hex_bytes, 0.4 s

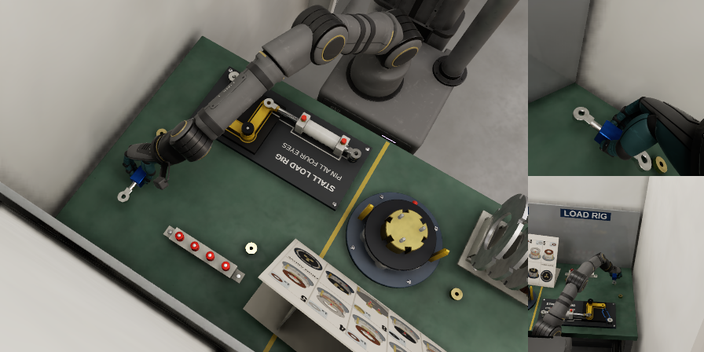R -232 1002 353, -18 94 -29, -85 0 52, 21, tips 13 21 105, 18 54 105, 3 54 106. Base. Camera 1066, 4 94 33, 100 -4 0

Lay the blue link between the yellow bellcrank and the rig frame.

56C7714A48577EC6E8EE6800800800800800800800800800800800800
